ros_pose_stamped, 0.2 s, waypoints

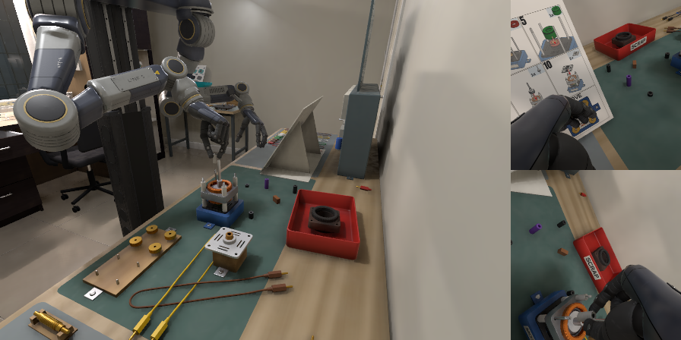R 380 -26 971, 20 -28 -94, 81 58 0, 0, tips 15 37 124, 16 58 125, 7 45 63, -10 43 56, -22 42 51. L 242 306 903, 1 -43 -91, -100 -2 0, 95, tips 15 8 124, 21 -101 126, 4 -102 125, -13 -102 121, -28 -100 105. Base. Camera 855 -502 1202, -53 75 -39, 81 59 2
right_pose: {position: {x: 0.3799, y: -0.0263, z: 0.9709}, orientation: {x: 0.451, y: 0.875, z: -0.080, w: 0.154}}
right_gripper: {position: 0.0002}
right_thumb: {thumb_x: 0.0149, thumb_y: 0.0365, thumb_z: 0.1243}
right_index: {index_x: 0.0158, index_y: 0.0581, index_z: 0.1250}
right_middle: {middle_x: 0.0067, middle_y: 0.0452, middle_z: 0.0629}
right_ring: {ring_x: -0.0100, ring_y: 0.0434, ring_z: 0.0558}
right_little: {little_x: -0.0219, little_y: 0.0421, little_z: 0.0511}
left_pose: {position: {x: 0.2421, y: 0.3064, z: 0.9028}, orientation: {x: 0.697, y: -0.684, z: 0.157, w: 0.151}}
left_gripper: {position: 0.0951}
left_thumb: {thumb_x: 0.0151, thumb_y: 0.0083, thumb_z: 0.1242}
left_index: {index_x: 0.0206, index_y: -0.1015, index_z: 0.1255}
left_middle: {middle_x: 0.0035, middle_y: -0.1022, middle_z: 0.1252}
left_ring: {ring_x: -0.0130, ring_y: -0.1022, ring_z: 0.1215}
left_little: {little_x: -0.0278, little_y: -0.1000, little_z: 0.1047}
base: {forward: 0.0000, left: 0.0000, turn_left: 0.000}

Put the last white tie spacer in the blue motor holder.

right_pose: {position: {x: 0.3794, y: -0.0277, z: 0.9384}, orientation: {x: 0.451, y: 0.876, z: -0.080, w: 0.154}}
right_gripper: {position: 0.0000}
right_thumb: {thumb_x: 0.0167, thumb_y: 0.0477, thumb_z: 0.1203}
right_index: {index_x: 0.0177, index_y: 0.0484, index_z: 0.1220}
right_middle: {middle_x: 0.0066, middle_y: 0.0452, middle_z: 0.0628}
right_ring: {ring_x: -0.0101, ring_y: 0.0437, ring_z: 0.0555}
right_little: {little_x: -0.0216, little_y: 0.0421, little_z: 0.0512}
left_pose: {position: {x: 0.2420, y: 0.3058, z: 0.9031}, orientation: {x: 0.701, y: -0.680, z: 0.155, w: 0.150}}
left_gripper: {position: 0.0959}
left_thumb: {thumb_x: 0.0151, thumb_y: 0.0081, thumb_z: 0.1242}
left_middle: {middle_x: 0.0035, middle_y: -0.1024, middle_z: 0.1252}
left_ring: {ring_x: -0.0130, ring_y: -0.1024, ring_z: 0.1214}
left_little: {little_x: -0.0281, little_y: -0.1010, little_z: 0.1044}
base: {forward: 0.0001, left: 0.0000, turn_left: 0.000}
